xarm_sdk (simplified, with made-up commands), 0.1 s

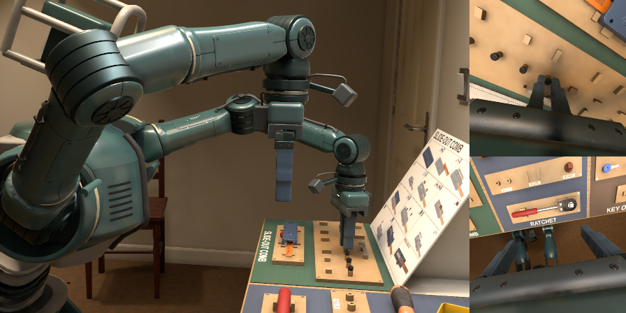R 414 -202 251, 0 0 -100, 0 -100 0, 110. L 564 192 34, 0 0 -100, -22 98 0, 12. Base. Camera 403 -1007 432, -7 98 -18, 100 8 2
right.set_servo_cartesian([414.3, -201.7, 250.9, 180.0, 0.0, 0.0])
right.set_gripper_position(850)
left.set_servo_cartesian([563.9, 192.3, 34.2, 179.8, 0.0, -167.4])
left.set_gripper_position(95)
base.move(0.0, 0.0, 0.0)

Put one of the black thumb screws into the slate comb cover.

left.set_servo_cartesian([563.9, 192.3, 34.3, 179.8, 0.0, -167.4])
left.set_gripper_position(0)
